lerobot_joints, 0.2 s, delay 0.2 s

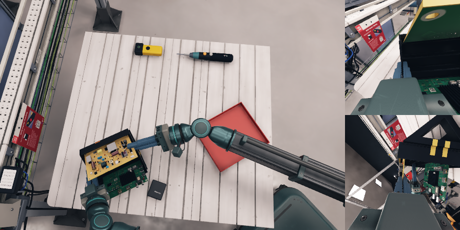R joints -26 159 190 71 -38 56, 828 372 191, 44 87 -20, -66 16 -73, 1. L joints 33 155 198 47 -56 -63, 872 534 103, 80 -20 -57, -25 -97 0, 4. Torso joints 501. Camera 589 395 1100, 25 -21 -95, -64 -77 0
{"right_j1.pos": -26.4, "right_j2.pos": 159.0, "right_j3.pos": 190.0, "right_j4.pos": 71.2, "right_j5.pos": -38.3, "right_j6.pos": 56.3, "right_grip.pos": 1, "left_j1.pos": 33.1, "left_j2.pos": 155.4, "left_j3.pos": 197.6, "left_j4.pos": 46.9, "left_j5.pos": -56.2, "left_j6.pos": -62.5, "left_grip.pos": 5, "t1.pos": 501.0}

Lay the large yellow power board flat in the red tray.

{"right_j1.pos": -25.3, "right_j2.pos": 153.8, "right_j3.pos": 184.6, "right_j4.pos": 80.5, "right_j5.pos": -43.9, "right_j6.pos": 49.2, "right_grip.pos": 0, "left_j1.pos": 33.2, "left_j2.pos": 155.6, "left_j3.pos": 197.7, "left_j4.pos": 46.9, "left_j5.pos": -56.2, "left_j6.pos": -62.6, "left_grip.pos": 0, "t1.pos": 501.0}
